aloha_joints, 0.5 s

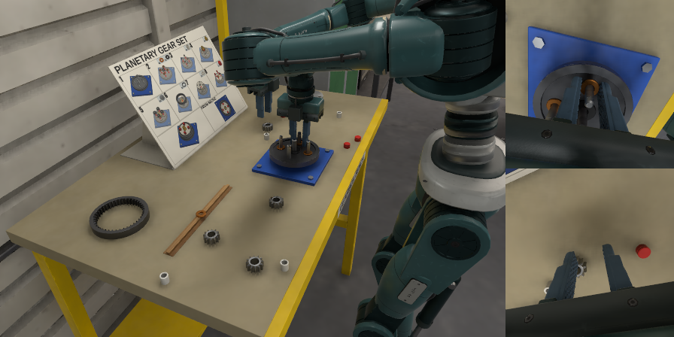R joints 71 31 -88 77 -105 79 -125, 527 -172 45, 1 0 -100, -14 -99 0, 33. L joints 81 7 -109 97 79 -72 3, 361 -33 48, 0 0 -100, -100 0 0, 22. Torso joints 491. Base. Camera 58 828 563, 39 -74 -55, -90 -44 -4
[1.422, 0.129, -1.897, 1.695, 1.373, -1.256, 0.049, 0.20, 1.233, 0.545, -1.528, 1.344, -1.833, 1.372, -2.184, 0.30, 0.491, 0.000, 0.000, 0.000]

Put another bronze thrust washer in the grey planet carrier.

[1.425, 0.131, -1.894, 1.698, 1.375, -1.259, 0.050, 0.34, 1.233, 0.545, -1.528, 1.345, -1.833, 1.372, -2.184, 0.30, 0.491, 0.000, 0.000, 0.000]
